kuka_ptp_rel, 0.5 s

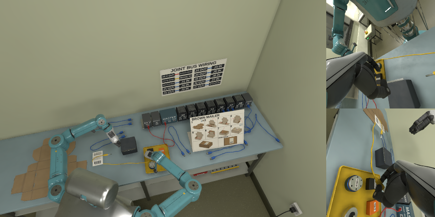R joints 77 40 -87 105 64 -45 -15, 505 -83 115, 32 -7 -94, 21 98 0, 2, tips 19 34 106, 19 57 107, 7 44 63. L joints 98 42 -90 85 119 -78 -86, 498 174 230, 24 2 -97, 54 83 15, 16, tips 18 -25 107, 17 -69 108, 6 -44 74. Torso joints 352. Base. Camera -79 -425 1492, 59 23 -78, 31 -95 -5

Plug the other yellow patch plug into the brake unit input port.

R: PTP_REL {A1 0.08, A2 0.03, A3 0.03, A4 0.07, A5 0.04, A6 -0.07, A7 0.03}
R: GRIP(0.0)
L: PTP_REL {A1 -5.64, A2 7.59, A3 -5.41, A4 4.52, A5 -6.03, A6 -4.04, A7 -20.20}
L: GRIP(16.1)
